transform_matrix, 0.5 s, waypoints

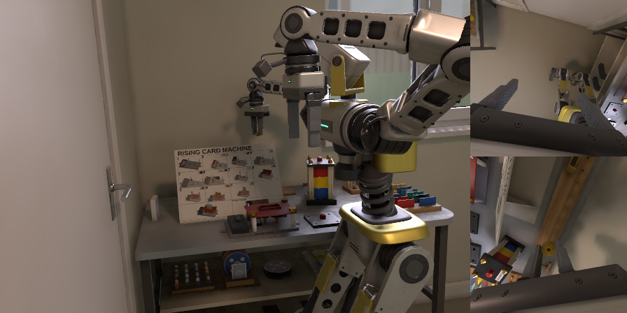R 161 -675 1060, 0 -1 -100, 56 -83 1, 24. L 269 301 1179, 0 0 -100, 0 -100 0, 110. Base. Camera 508 1036 1293, -14 -97 -19, -99 15 -6
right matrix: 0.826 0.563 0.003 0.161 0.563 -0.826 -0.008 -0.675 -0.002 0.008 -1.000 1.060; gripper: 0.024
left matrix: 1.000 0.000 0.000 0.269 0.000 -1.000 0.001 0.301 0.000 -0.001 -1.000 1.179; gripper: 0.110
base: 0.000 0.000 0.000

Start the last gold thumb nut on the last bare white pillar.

right matrix: 0.157 0.988 0.004 0.209 0.988 -0.157 0.005 -0.541 0.006 0.003 -1.000 1.062; gripper: 0.000
left matrix: 1.000 0.000 0.000 0.269 0.000 -1.000 0.000 0.301 0.000 0.000 -1.000 1.179
